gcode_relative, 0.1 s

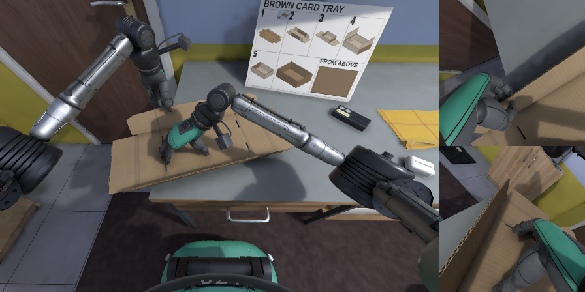R 415 99 797, 0 4 -100, -23 97 4, 96, tips 15 -13 122, 21 106 124, 4 106 125, -13 107 121, -28 104 102. L 558 164 849, -49 -14 -86, -82 -24 51, 5, tips 18 -51 115, 20 -70 124, 4 -71 124, -12 -76 121, -28 -76 109. Base. Head 0 44. Camera 166 0 1218, 56 0 -83, 0 -100 0

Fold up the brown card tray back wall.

T1 G91 G1 X0.0 Y0.0 Z0.0 A0.0 B0.0 C0.0 S88.7
T2 G91 G1 X-3.2 Y-2.2 Z1.7 A0.0 B0.3 C-0.3 S0.0
T2 M100 (thumb) 0.2 -4.0 -0.9
T2 M100 (index) 0.0 6.2 -1.2
T2 M100 (middle) 0.6 7.1 -1.2
